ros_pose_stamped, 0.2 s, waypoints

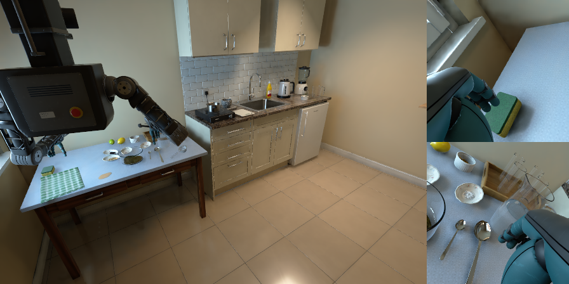R 449 -281 191, 0 0 -100, 100 0 0, 96, tips 15 -12 123, 21 106 124, 4 106 125, -13 107 122. L 512 410 141, -1 0 -100, -33 -94 0, 82, tips 15 2 125, 21 -95 125, 4 -95 125, -12 -96 122. Base. Camera -971 -452 787, 89 -17 -42, -21 -98 -4
right_pose: {position: {x: 0.4491, y: -0.2810, z: 0.1914}, orientation: {x: -0.707, y: -0.707, z: 0.003, w: 0.001}}
right_gripper: {position: 0.0960}
right_thumb: {thumb_x: 0.0150, thumb_y: -0.0120, thumb_z: 0.1231}
right_index: {index_x: 0.0211, index_y: 0.1056, index_z: 0.1242}
right_middle: {middle_x: 0.0040, middle_y: 0.1063, middle_z: 0.1253}
right_ring: {ring_x: -0.0125, ring_y: 0.1067, ring_z: 0.1216}
left_pose: {position: {x: 0.5119, y: 0.4098, z: 0.1412}, orientation: {x: -0.986, y: 0.170, z: 0.003, w: 0.001}}
left_gripper: {position: 0.0819}
left_thumb: {thumb_x: 0.0151, thumb_y: 0.0016, thumb_z: 0.1245}
left_index: {index_x: 0.0210, index_y: -0.0953, index_z: 0.1255}
left_middle: {middle_x: 0.0041, middle_y: -0.0953, middle_z: 0.1253}
left_ring: {ring_x: -0.0124, ring_y: -0.0962, ring_z: 0.1215}
base: {forward: 0.0000, left: 0.0000, turn_left: 0.000}

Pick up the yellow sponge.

right_pose: {position: {x: 0.4494, y: -0.2816, z: 0.1914}, orientation: {x: -0.707, y: -0.707, z: 0.000, w: 0.000}}
right_thumb: {thumb_x: 0.0149, thumb_y: -0.0120, thumb_z: 0.1231}
left_pose: {position: {x: 0.5031, y: 0.4306, z: 0.1285}, orientation: {x: -1.000, y: 0.015, z: 0.001, w: 0.000}}
left_gripper: {position: 0.0817}
left_thumb: {thumb_x: 0.0153, thumb_y: 0.0019, thumb_z: 0.1245}
left_index: {index_x: 0.0209, index_y: -0.0955, index_z: 0.1259}
left_middle: {middle_x: 0.0041, middle_y: -0.0953, middle_z: 0.1252}
left_ring: {ring_x: -0.0125, ring_y: -0.0968, ring_z: 0.1216}
base: {forward: -0.0002, left: 0.0005, turn_left: 0.000}
